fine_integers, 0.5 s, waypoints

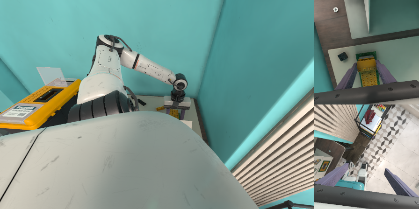R 343 -144 419, 0 0 -100, 0 -100 0, 128. L 320 491 97, 0 0 -100, -92 39 0, 63. Base. Head 73 40. Camera 95 81 607, 22 74 -64, 96 -29 0
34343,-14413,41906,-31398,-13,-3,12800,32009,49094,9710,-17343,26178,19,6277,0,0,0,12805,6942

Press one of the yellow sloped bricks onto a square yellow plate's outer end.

34329,-14405,41905,-31397,-12,-3,12800,31997,49141,8832,-17350,26188,-35,5287,-8,-2,0,12800,6942
